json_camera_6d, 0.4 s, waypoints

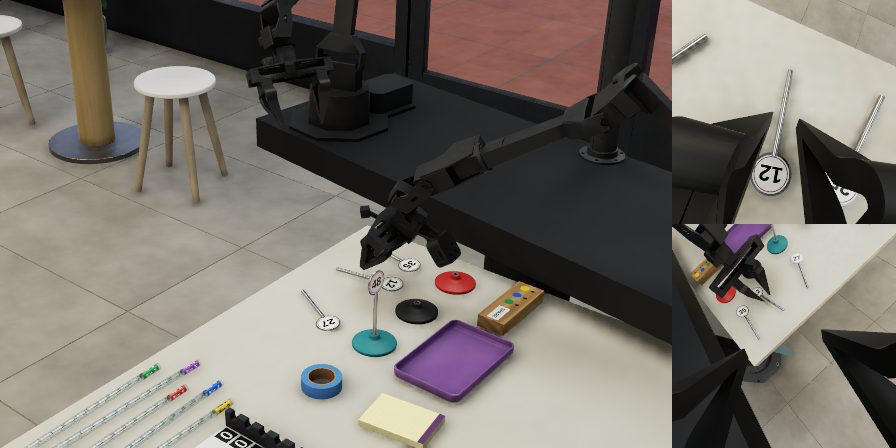R -60 -180 1808, 23 97 -7, -93 20 -31, 66. L 58 65 1764, -42 67 61, 51 -38 77, 22. Camera 1675, 1 -88 -47
{"right": {"position": [-0.060, -0.180, 1.808], "rotation": [0.282, -0.139, -0.949, -0.931, 0.199, -0.305], "gripper": 0.066}, "left": {"position": [0.058, 0.065, 1.764], "rotation": [-0.751, -0.637, 0.176, 0.508, -0.385, 0.771], "gripper": 0.022}}

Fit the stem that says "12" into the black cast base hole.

{"right": {"position": [-0.060, -0.180, 1.809], "rotation": [0.282, -0.138, -0.949, -0.931, 0.199, -0.306], "gripper": 0.066}, "left": {"position": [0.056, 0.083, 1.774], "rotation": [-0.750, -0.648, 0.132, 0.479, -0.396, 0.783], "gripper": 0.018}}
